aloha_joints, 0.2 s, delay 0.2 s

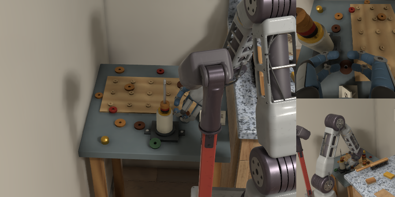R joints -17 20 135 76 38 -52, 677 266 37, 2 62 -78, 100 0 2, 16, tips 19 -21 129, 18 11 128, -18 22 131, -18 -21 131. Torso joints 299. Camera -563 249 1118, 77 7 -64, 8 -100 -2
[-0.296, 0.350, 2.361, 1.327, 0.655, -0.902, 0.13, 0.019, -0.021, 0.129, 0.018, 0.011, 0.128, -0.018, 0.022, 0.131, -0.018, -0.021, 0.131, 0.299]

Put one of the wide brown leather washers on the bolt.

[-0.293, 0.184, 2.269, 1.025, 0.834, -0.603, 0.13, 0.019, -0.021, 0.129, 0.018, 0.011, 0.128, -0.018, 0.013, 0.127, -0.018, -0.013, 0.127, 0.299]
